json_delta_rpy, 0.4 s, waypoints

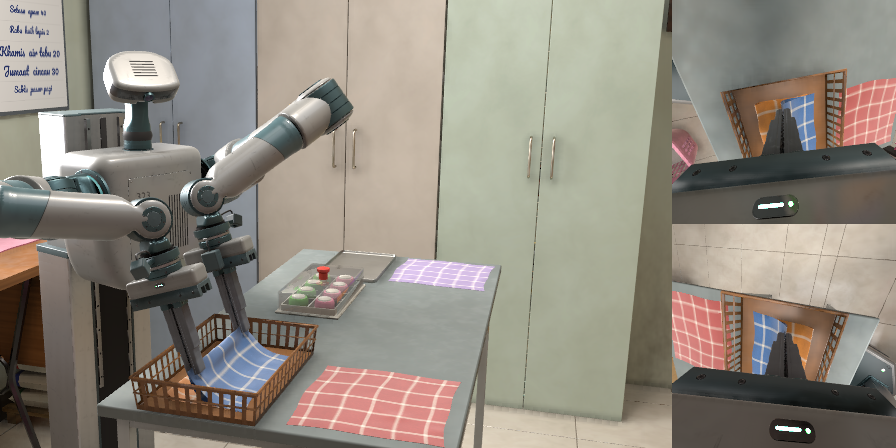R 515 -295 63, 28 12 -95, -90 -32 -30, 2. L 445 -101 64, 29 9 -95, 90 32 30, 2. Base. Camera 1389 -1148 569, -56 80 -21, 82 57 2

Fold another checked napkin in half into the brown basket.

{"right": {"position": {"x": -20.1, "y": -6.8, "z": -25.4}, "rotation": {"roll": 0.7, "pitch": -2.3, "yaw": 0.2}}, "left": {"position": {"x": -20.2, "y": -6.8, "z": -25.0}, "rotation": {"roll": 0.6, "pitch": -1.9, "yaw": -0.4}, "grip": 0.03}, "base": {"forward": 0.2, "left": -0.1, "turn_left": 0.0}}
